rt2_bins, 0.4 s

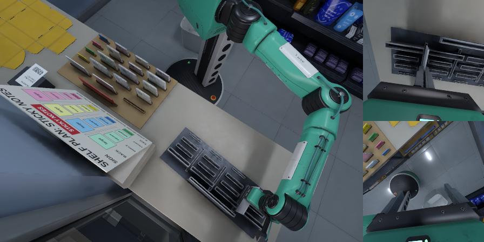R 378 -439 340, 0 0 -100, 0 -100 0, 110. L 362 823 110, 0 0 -100, 33 -94 0, 3. Base. Camera 591 595 795, -23 -24 -94, -86 51 8

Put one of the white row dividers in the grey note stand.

0 128 128 128 128 128 128 0 128 128 120 128 128 128 255 128 128 128
